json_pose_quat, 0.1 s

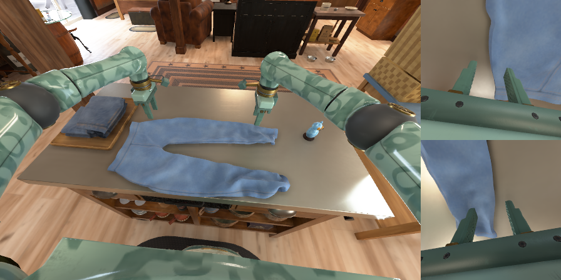R 607 -137 974, 1 2 -100, 100 -1 1, 49. L 604 303 971, 0 0 -100, -100 1 0, 47. Base. Head 6 52. Camera 130 7 1406, 62 6 -78, 10 -100 0
{"right": {"position": [0.607, -0.137, 0.974], "rotation": [0.003, -0.712, -0.702, -0.008], "gripper": 0.049}, "left": {"position": [0.604, 0.303, 0.971], "rotation": [0.000, -0.703, 0.711, 0.000], "gripper": 0.047}, "base": [0.000, 0.000, 0.000], "head": [0.099, 0.900]}

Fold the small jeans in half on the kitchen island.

{"right": {"position": [0.609, -0.131, 0.948]}, "left": {"position": [0.604, 0.298, 0.947], "gripper": 0.046}}
